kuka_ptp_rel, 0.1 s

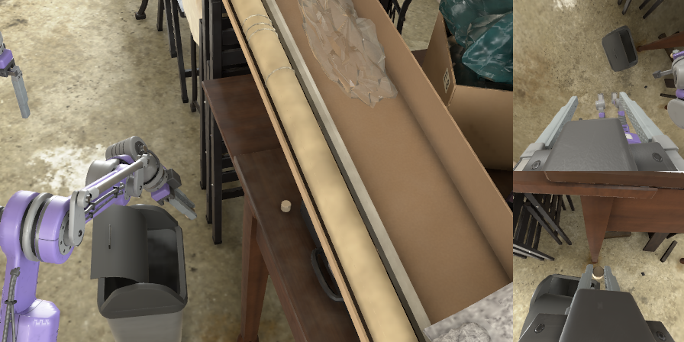R joints -1 30 114 -33 69 78, 560 -281 742, 21 -50 -84, -92 -39 0, 21. L joints -10 23 58 -2 79 10, 505 89 1025, 0 0 -100, 0 -100 0, 80. Torso joints 170. Camera -350 -541 1855, 69 8 -72, 18 -98 6

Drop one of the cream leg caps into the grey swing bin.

R: PTP_REL {A1 -0.78, A2 2.94, A3 0.80, A4 0.89, A5 1.04, A6 0.63}
R: GRIP(14.8)
